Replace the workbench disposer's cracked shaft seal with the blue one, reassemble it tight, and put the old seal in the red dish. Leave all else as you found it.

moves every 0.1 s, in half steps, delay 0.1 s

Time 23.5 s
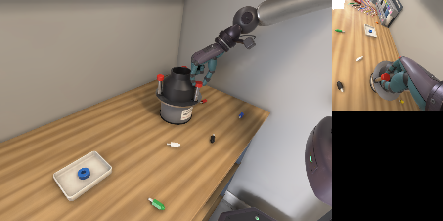C536 R535572397500600503401501485011t516529624i515565626m507545563r490543556l478541551e641484388

R502498499498506499500t499511497i502487497
R502498499498516499500t500503499i501496499
R502500499499548498500t500499500i500501500
R501502498502580499500t500497500i499503500
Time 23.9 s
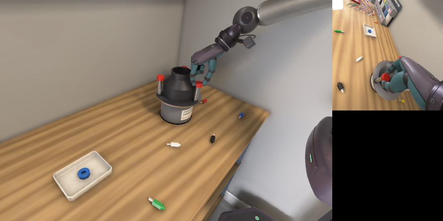C536 R535572397501600501401501488011t516529624i516566626m507545563r490543556l478541551e640483387

R501498498502586501500t500494500i499505500m500500501
R501494498503572503500t500493500i500505500m500499505r500499502l501498503
R502494499501556502500t499495500i500503500m499500506r500498506l500498505
R502496501501546502500t499498500m499500506r500498505l500499504
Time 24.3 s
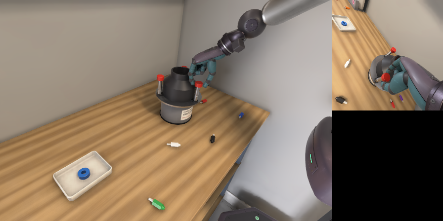C536 R535573397501600501406501534019t516524624i515571626m507545564r490543556l478541551e626466365

R502498499500544500500m499500506r500498504l500499506
R502498499502544499500m500499504r500498504
R504498499502546499500m500499504
R504496499502546501500m500500502r500500502
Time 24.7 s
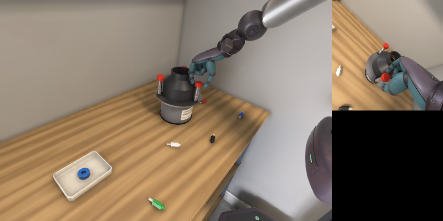C536 R535573397501600501419501559021t515522624i515572626m506544572r490540562l478539558e615462350

R504496499502546501500r500501502
R502496499502548501500
R501498502500548500500e471504475
R501498502500560500500
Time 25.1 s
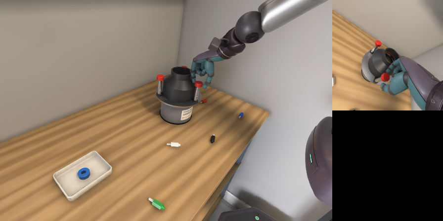C536 R536572397501600501439499579021t515522624i515572626m506544574r490540565l478539559e608461339

R502500501501586502500
R502498499502612501500
R502498499502626501500
R502498499502628501500e411536507
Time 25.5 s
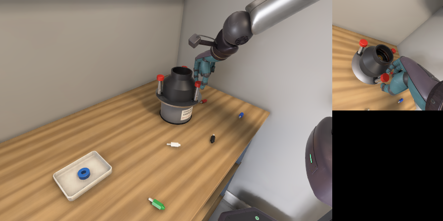C536 R535572397500600501484499599021t515522624i515572626m506544574r490540566l478539559e600463335

R501500498502628501500
R501502498501630502500
R503502497501630502500
R503502497499630502500
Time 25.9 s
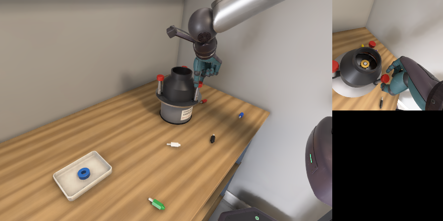C536 R535572397500600503559498581021t515522624i515572626m506544574r490540566l478539559e584470336

R504502499499630502500
R502502499499608502500
R502502499498566501500
R502500499496528501500
